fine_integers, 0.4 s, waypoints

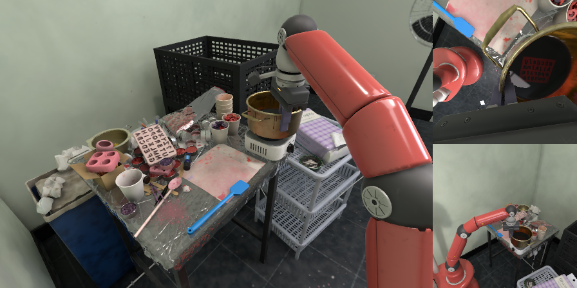R 455 -252 128, 4 -3 -100, 79 -61 5, 3. Camera 218 248 445, 57 -59 -57, -74 -67 -5
45523,-25164,12784,27857,13602,335,296

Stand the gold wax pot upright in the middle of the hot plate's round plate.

45477,-25492,12708,27747,13549,380,0
